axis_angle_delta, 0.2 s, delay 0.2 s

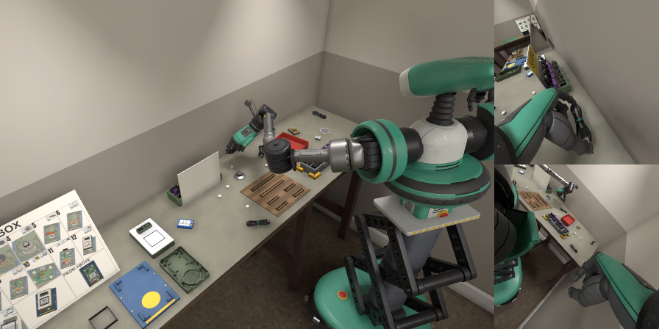R 212 -331 321, 1 0 -100, 71 71 0, 3, tips 15 34 124, 16 60 125, 6 43 74, -10 40 66, -22 39 60. L 565 522 66, 33 16 -93, 42 -91 0, 59, tips 15 4 125, 15 -96 126, 6 -45 62, -10 -43 56, -22 -42 51. Base. Camera -658 815 964, 76 -21 -62, -27 -96 0

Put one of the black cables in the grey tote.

right position: -0.1 0.0 0.0; gripper: 0.3; thumb: 0.0 0.1 0.0; index: 0.0 0.0 0.0; middle: 0.0 0.0 0.0; ring: 0.0 0.0 0.0; little: 0.0 0.0 0.0
left position: -3.9 -4.2 -0.1; rotation: -0.01 -0.01 -1.00 15.2; gripper: 4.4; thumb: 0.1 -2.1 0.2; index: 0.1 2.1 0.2; middle: 0.0 0.1 0.1; ring: 0.0 0.0 0.0; little: 0.1 0.1 0.1
base: 0.0 0.0 0.0
